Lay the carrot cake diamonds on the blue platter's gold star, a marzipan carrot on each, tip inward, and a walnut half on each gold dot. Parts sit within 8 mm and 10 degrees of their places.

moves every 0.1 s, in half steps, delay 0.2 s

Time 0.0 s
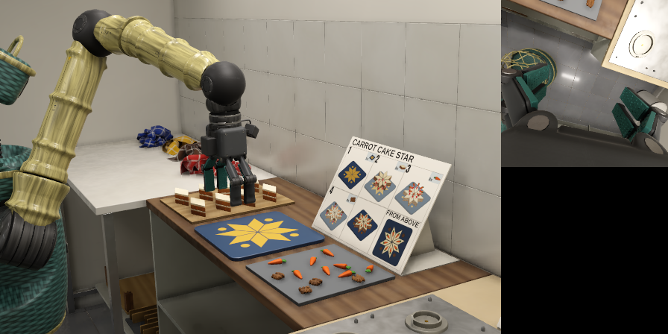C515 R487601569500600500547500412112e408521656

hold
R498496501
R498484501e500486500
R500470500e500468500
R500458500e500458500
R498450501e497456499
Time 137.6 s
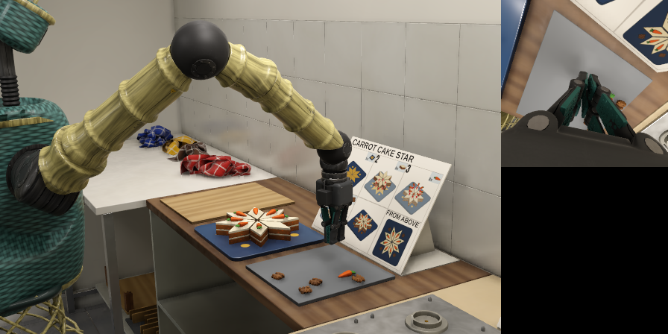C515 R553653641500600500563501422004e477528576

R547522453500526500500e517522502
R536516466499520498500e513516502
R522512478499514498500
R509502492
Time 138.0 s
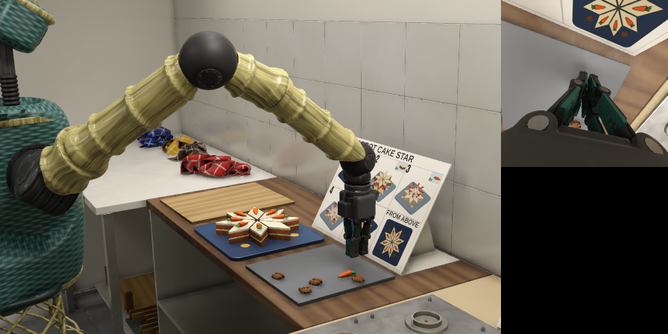C515 R564658631500600500546501411004e480533576

R502498499
R498498501
hold
R498502501
R498516504500498500500
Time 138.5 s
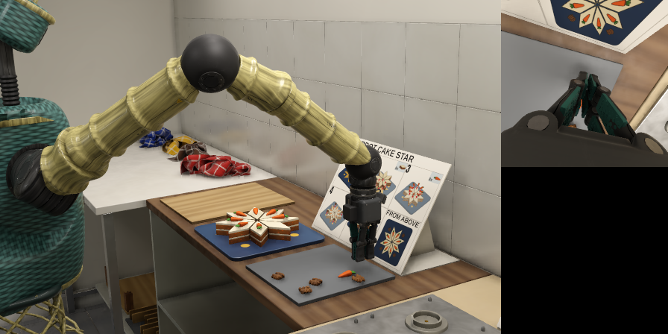C515 R566659629500600500544500410004e481534576

R496528505498496501500
R498530504498496501500
R497524502
R485512495
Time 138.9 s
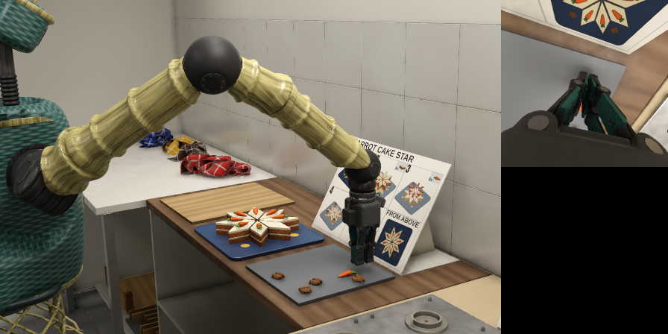C515 R565663630500600500546500411004e483536578

R475502489
R472496488
R472498488e484494477
R472500488e484494477
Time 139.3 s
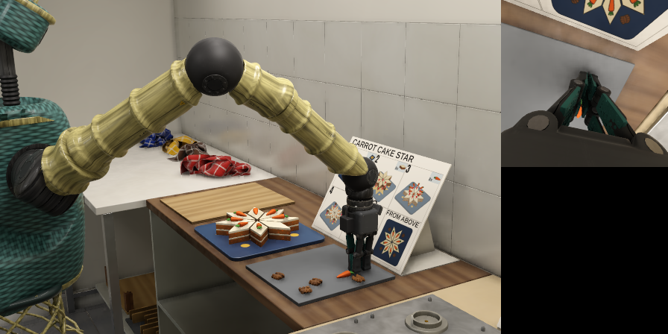C515 R562665628500600500546500411004e481534576

R475500489e486492483
R484498493e491494492
Re496498498
hold
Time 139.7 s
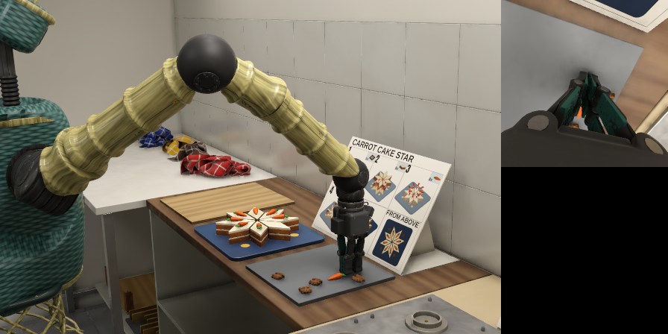C515 R557665625500600500546500411004e478533572

hold
hold
R501482502
R499468503
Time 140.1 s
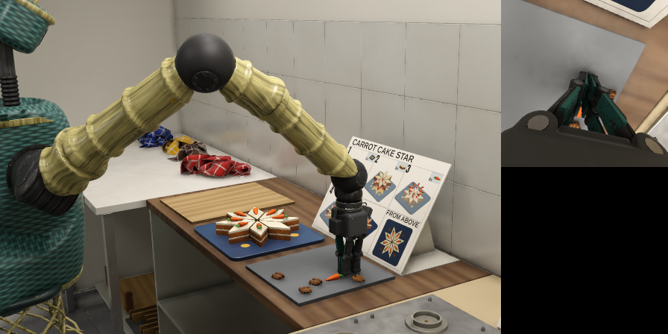C515 R556666625500600500546500411004e478533572

R482466489
R463474475500500500531
R455482470
R456492472e470486467
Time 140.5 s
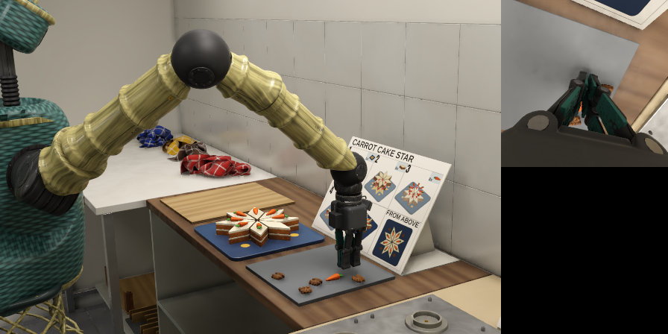C515 R554660624500600500546500411004e473529569

R468498479
R477498488
R487500494
hold
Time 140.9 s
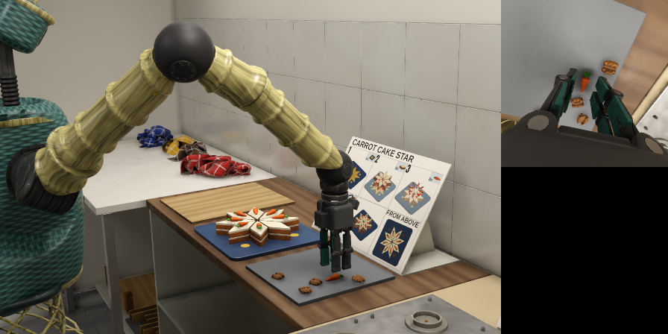C515 R546658618500600500546500411035e468526563

hold
hold
hold
R500514500500500500494
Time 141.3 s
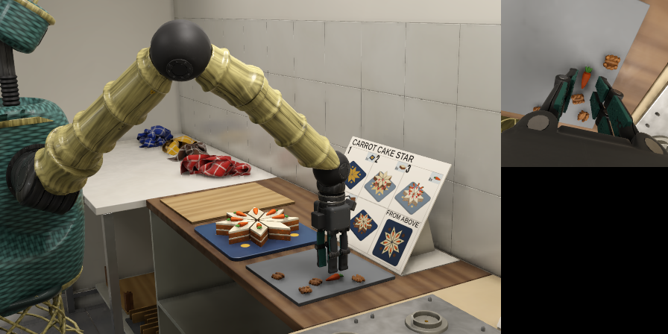C515 R545658617500600500546500411035e468526563

R501530502
R501534502
R500526500
R498512501
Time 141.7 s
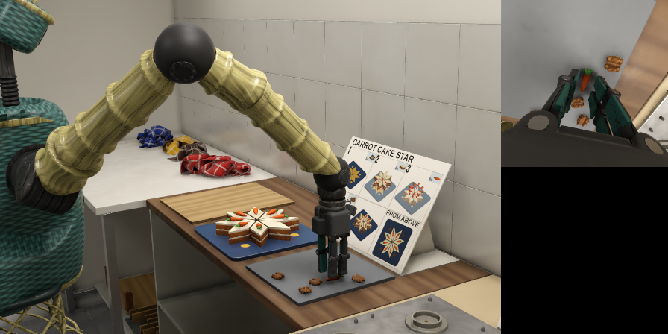C515 R546664617500600500546500411029e470528565

hold
hold
R500500500500500500484
hold
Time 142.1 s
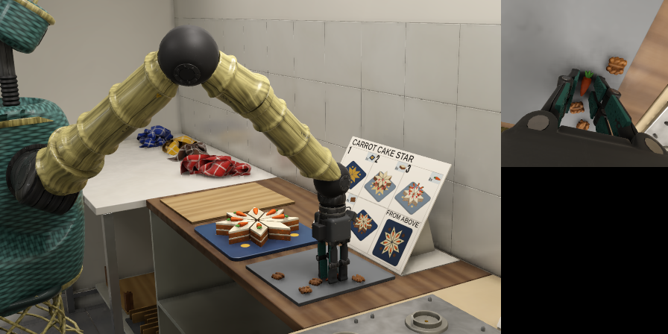C515 R546665617500600500546500411029e471529565

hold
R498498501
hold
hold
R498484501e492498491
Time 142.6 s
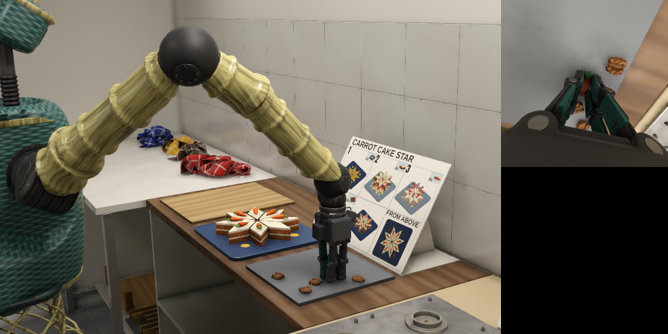C515 R546665617500600500546500411015e471529565

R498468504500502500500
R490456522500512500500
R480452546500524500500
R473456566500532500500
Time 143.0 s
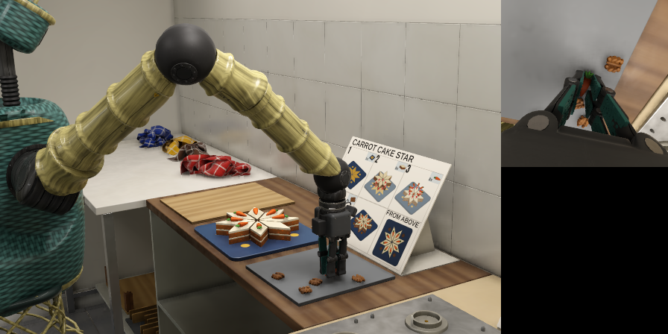C515 R545660619500600500542500409015e469526565

R469464575500534500500e489454562
R468470578500534500500e494458566
R467478579500534500500e492460571
R466482582500536500500e492462576
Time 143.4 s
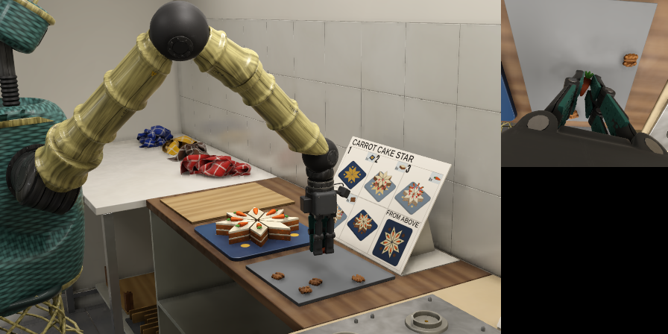C515 R538652634500600500519500402015e466515579

R464488583500536500500
R466492582501534502500
R466496582503534501500
R466496582502534499500e489476582
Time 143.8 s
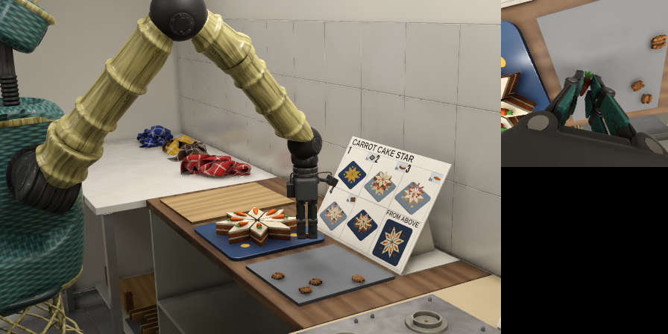C515 R531649652500600499492499400015e464508597

R466498582500534500500e489480582
R465498584501534502500e487484583
R466500582501534502500e485486582
R466500582502534499500e483486583
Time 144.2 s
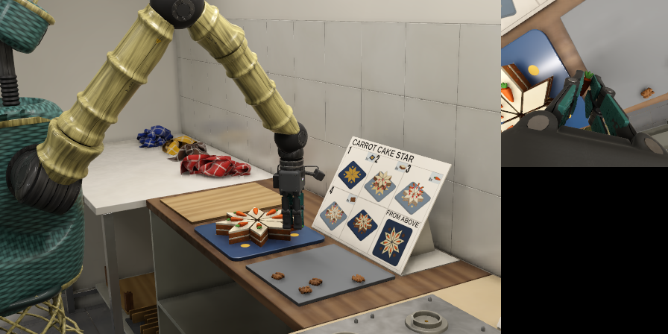C515 R523649670500600499466500406015e462503616

R466500582502534499500e480488583
R469498575500532500500e480492574
R474498563500528500500e482496561
R480500546503520501500e486496545
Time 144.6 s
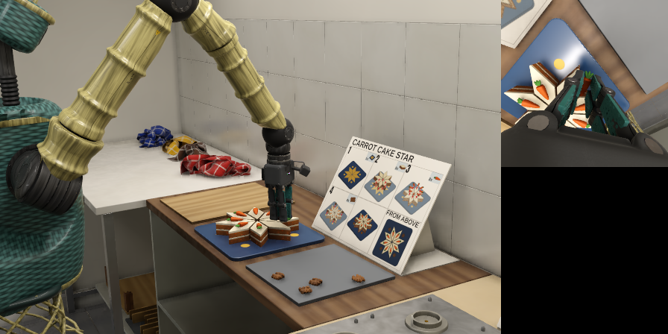C515 R516649687500600499443500418015e457500635

R486500531503514501500e491498528
R493500516
hold
hold
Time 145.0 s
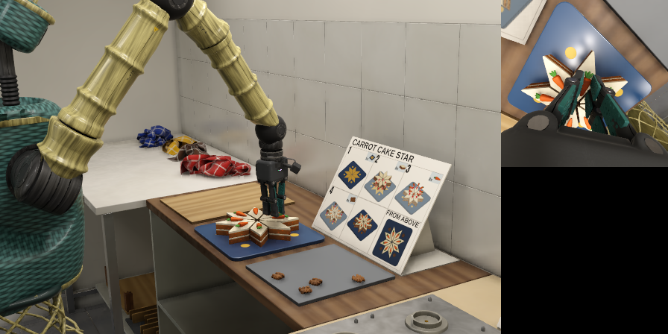C515 R512649695500600500434500425015e454500642

hold
hold
hold
R500514500
R498530501
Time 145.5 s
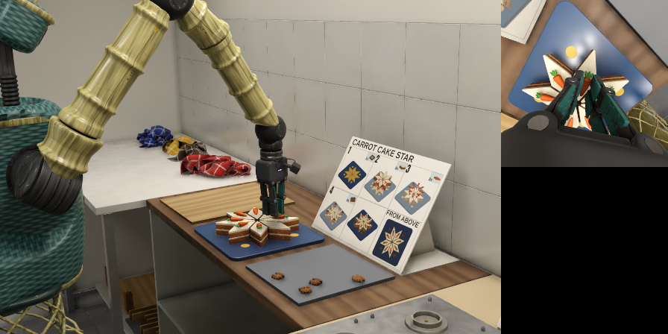C515 R512649695500600500434500425015e455500642

R498534501
R501524502500500500508
R500512500
hold
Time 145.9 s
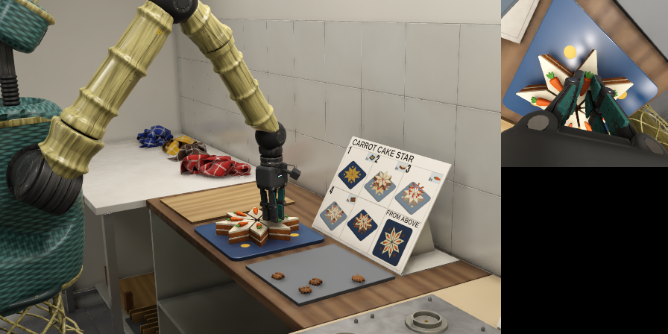C515 R512655695500600500434500425015e458503645

hold
hold
hold
R498484501
R499470494
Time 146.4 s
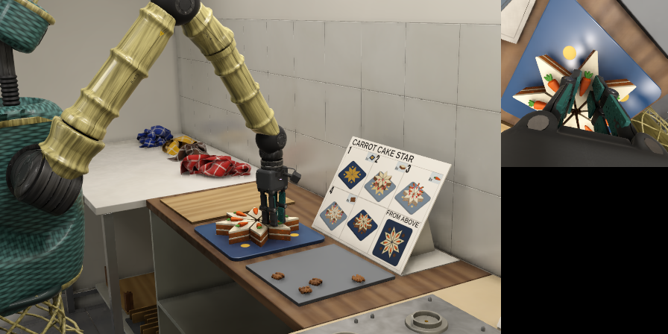C515 R512656695500600500434500425023e458503645

R499466466
R502474435500500500521e488480442
R503486413e493484431
R505494403e494488430
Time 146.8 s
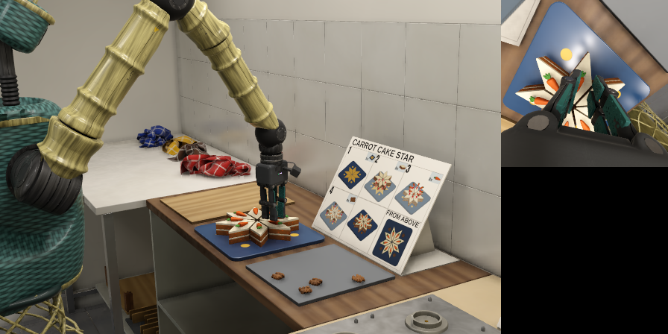C515 R513650687500600500434500425026e455499637

R503498400e494490432
R503500400e494492432
R503504397e495496434
R503506400e494498437
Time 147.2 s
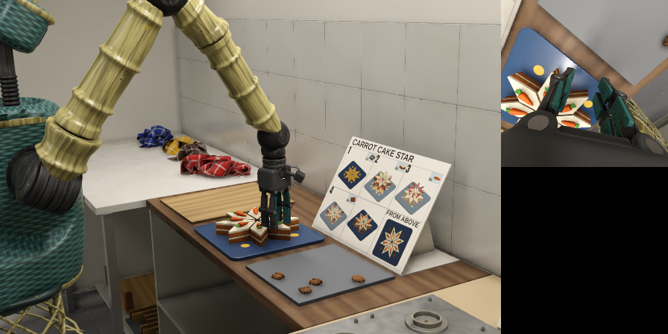C515 R514649666500600501434501425044e454497621

R504510401e495500438
R504514401e499504441
R504518401497498499500e501508444
R505522403e503510445
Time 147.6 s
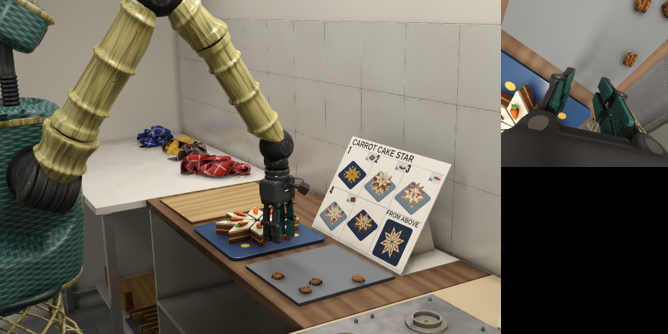C515 R515651644500600501434501424044e453497606

R502524414e506512453
R502524427e506512462
R503518448
R501510465
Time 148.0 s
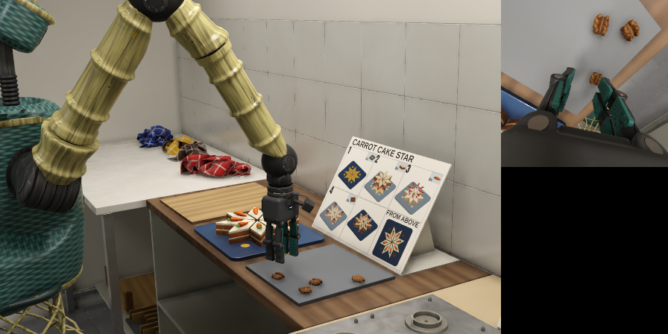C515 R516657624500600500435500424044e454500594

R500504484
hold
hold
R498516501500502500494
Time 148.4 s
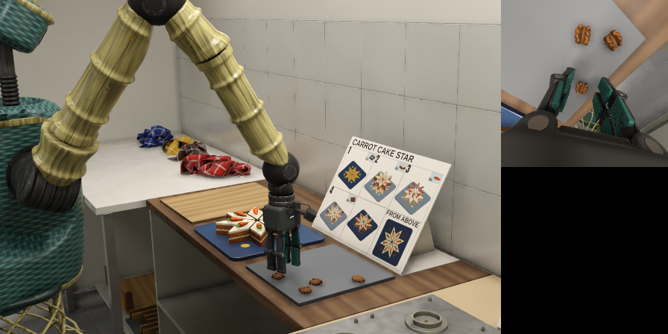C515 R516658620500600500435500424044e454501592

R497534499500506500500
R498536501
R499526503
R498512501
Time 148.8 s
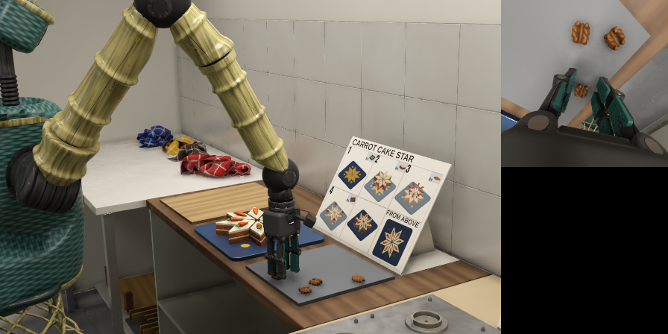C515 R516664620500600500433500426038e458503595

hold
hold
R499500503500500500486
hold
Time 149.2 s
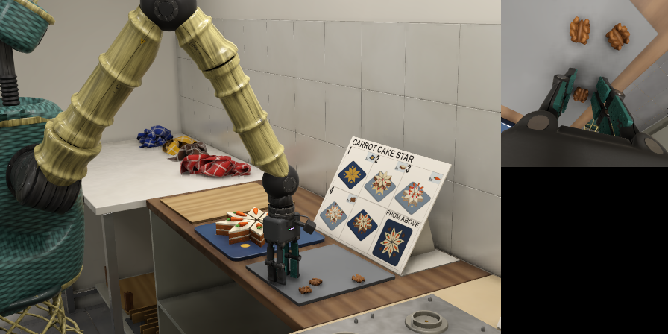C515 R516665620500600500433500426038e460504595

hold
R500498500
hold
hold
hold
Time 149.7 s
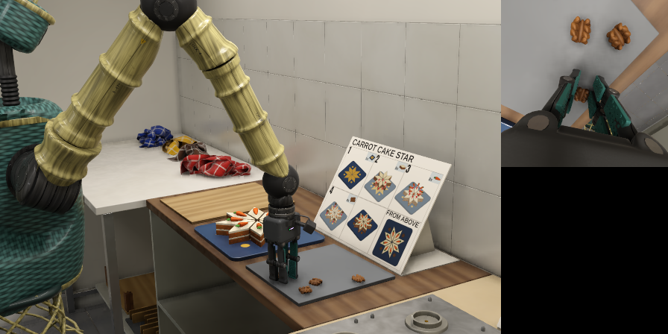C515 R516665620500600500433500426025e460504596

R498484501
R500466504
R505454529500494500500e475482496
R514450557500488500500e482484508
R519454579500486500500e492488526
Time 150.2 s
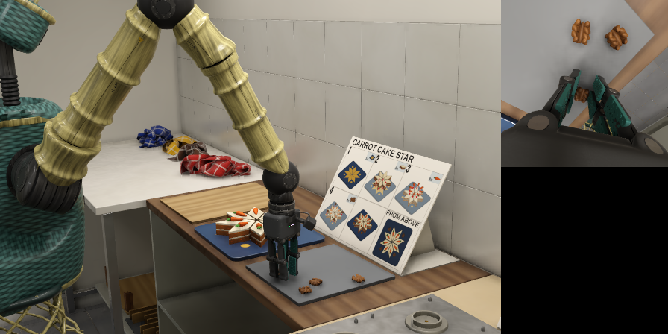C515 R516661621500600500433500425025e456501595

R524462590500486500500e502494536
R523472597500484500500e513502543
R524480599500484500500e519508545
R525488601500484500500e524512546
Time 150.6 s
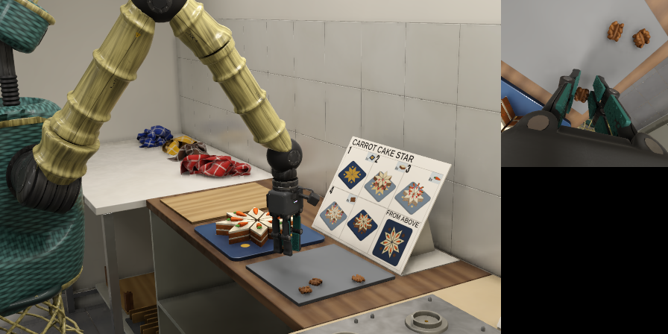C515 R520652638500600500442500419025e456500603

R525494601500486500500
R525496601502486499500
R525498601502484499500
R524500599503484501500
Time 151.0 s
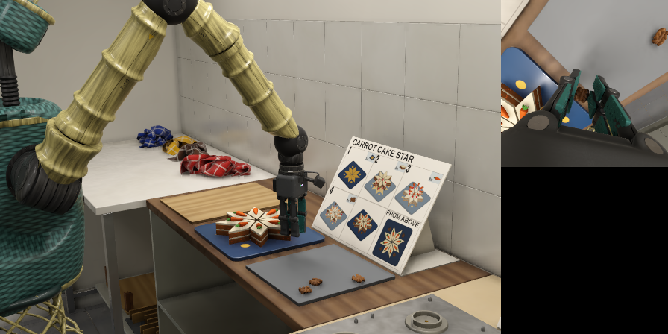C515 R525649660500600499452499413025e461502615

R524502599503484501500
R522502591502486499500e527526547
R519500581500488500500e522524543
R513500559502492499500e515518531
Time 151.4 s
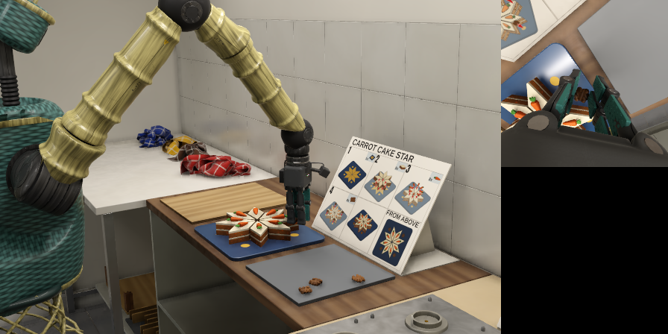C515 R531650682499600500463499407025e467508627

R510500538502494499500e511512519
R505498518e505504509
Re503502501
hold
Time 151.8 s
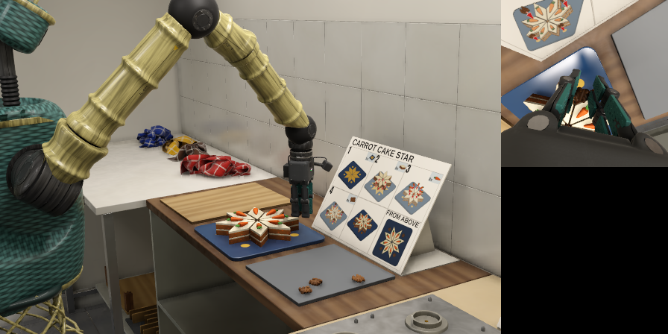C515 R533650694500600500468499405025e470511632

hold
R500500500
hold
R500502500
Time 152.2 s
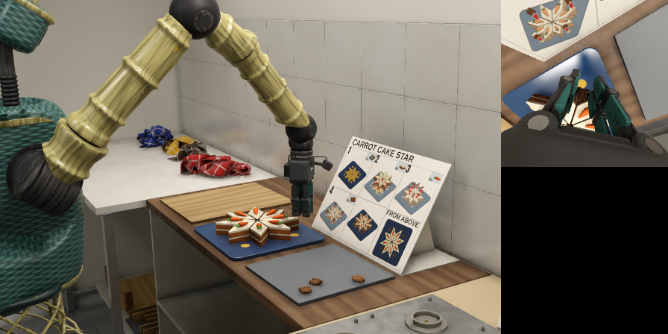C515 R533650694500600500468500405025e470511632

hold
hold
hold
R497522502
R494546501
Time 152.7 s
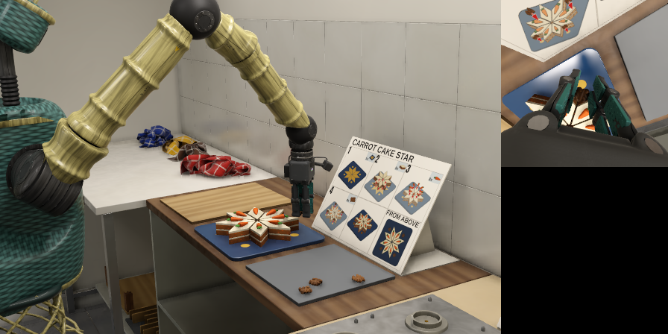C515 R533650694500600500468500405025e470511632

R494560501
R492558502
R492546502
R494530501500500500506e511514507
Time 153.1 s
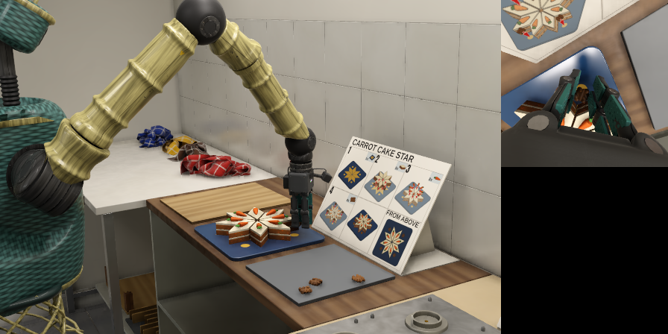C515 R532662694500600500468500405025e474515637

R497512502e506506499
hold
hold
hold
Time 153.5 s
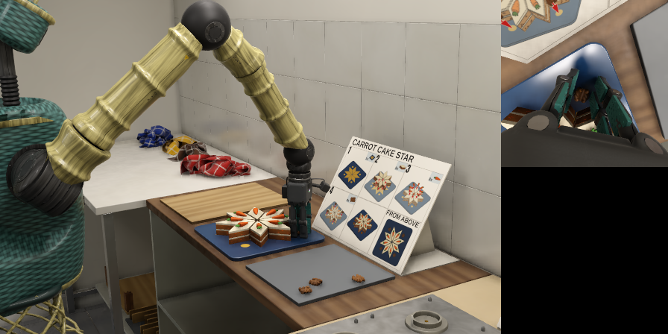C515 R532666695500600500468500405032e475517638

R500500500
hold
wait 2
R500486500
R503470498
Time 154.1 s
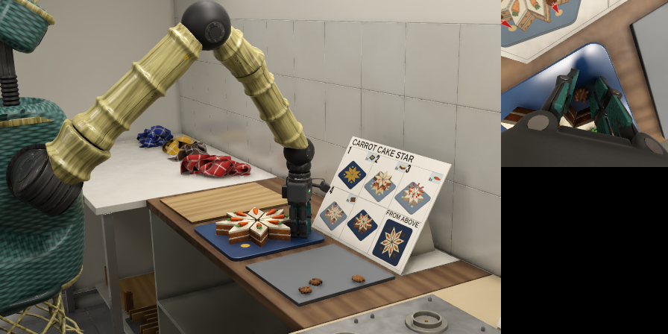C515 R531666695500600500468500405032e475518638

R505454497
R505446493500498500500
R503446469500492500500
R499450438500486500513e479472427
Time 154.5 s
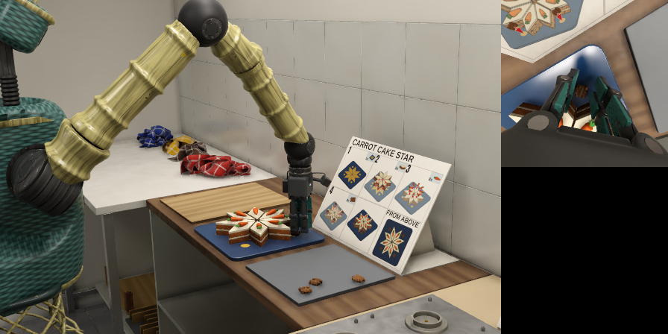C515 R532658694500600500468500405032e472513634

R492466410500482500500e481478410
R488484394500482500500e483484406
R486496391500482500500e485490405
R487500392498480501500e483494406
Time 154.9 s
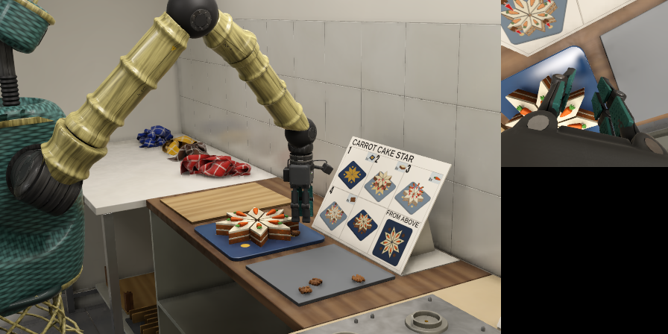C515 R532649679500600500479500402045e468508616

R486500391497480499500e480498408
R485500389497480499500
R485502389498480501500
R486504391498480501500
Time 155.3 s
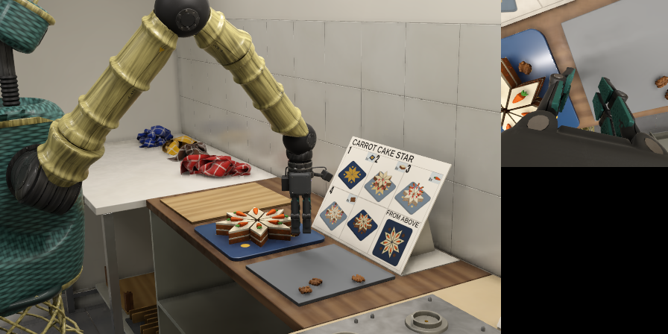C515 R529649655500600500494500400045e463507595

R486508391498480501500e473510407
R486512391498482501500e471516408
R486518391498482501500e472518415
R488522394497480499500e472520422
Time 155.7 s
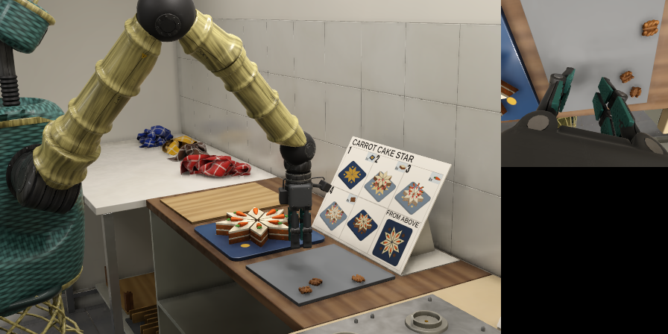C515 R526650630500600501509501400045e457510573

R489526403497482499500
R488526415498484501500e480510461
R491520436498488501500e488494495
R495512459497492499500e496484516
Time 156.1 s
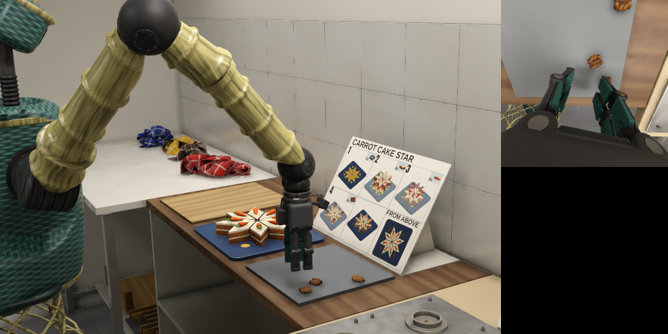C515 R524656608500600501523501403045e452514558

R498504480e498486517
Re501494511
hold
hold
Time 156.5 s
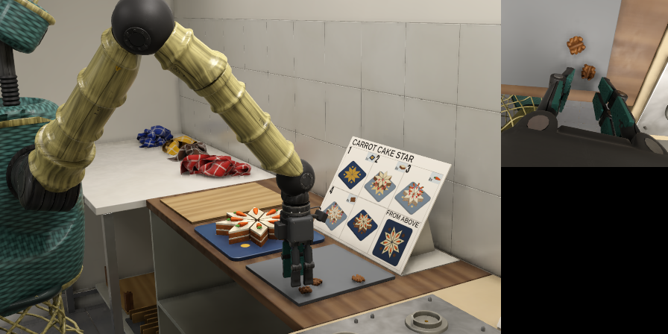C515 R523658600500600500528500404045e451513560

R500516500500500500494e514498520
R499532498500498500500e525498536
R499534498e526502529
R500526500e519506512
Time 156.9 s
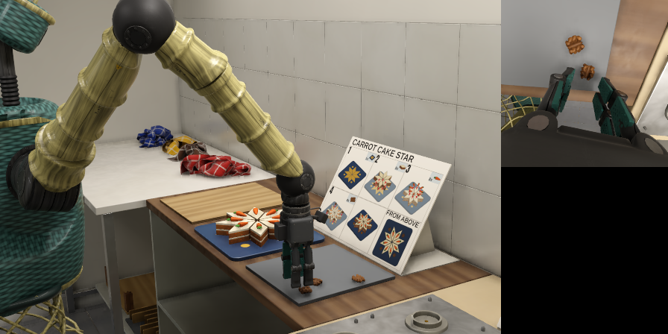C515 R523661600500600500528500404038e454512564

R500512500e509506504
Re503502501
hold
R498498501500500500485
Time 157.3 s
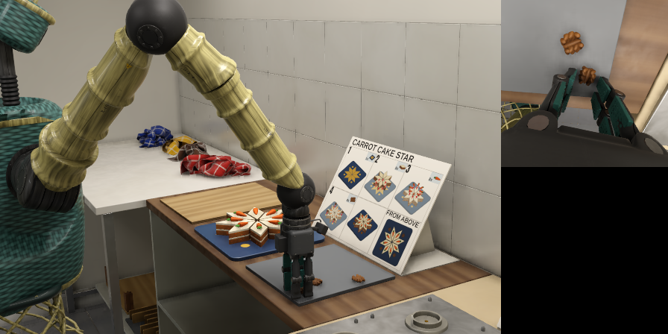C515 R523666599500600500528500404039e457513566

hold
hold
hold
hold
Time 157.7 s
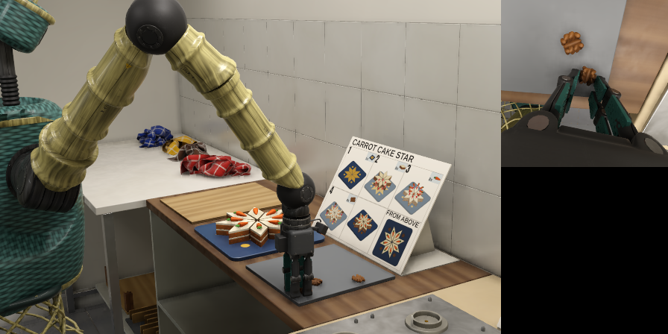C515 R523666599500600500528500404025e457513566

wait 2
R498484501
R497468506500498500500
R486454529500486500500
R474448556500474500500
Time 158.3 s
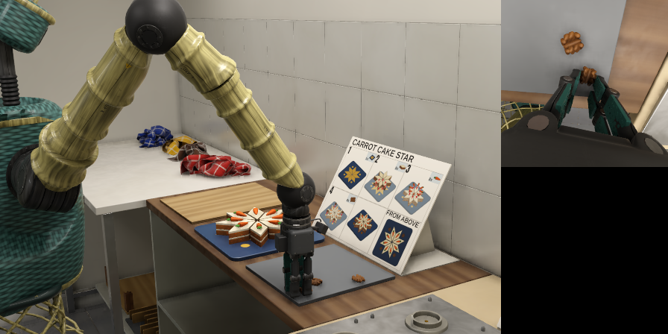C515 R523663600500600500528500404025e454512566

R466452577500468500500e475474512
R460462592500464500500e483478519
R456472596500464500500e493484525
R456480596500464500500
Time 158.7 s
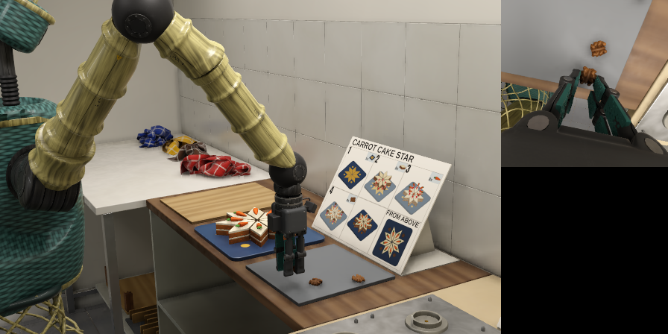C515 R517653613500600500547500412025e449506569

R457488598501464502500
R455494599501464502500e515494535
R455498599503464501500e519498537
R453500600503466501500e522498543
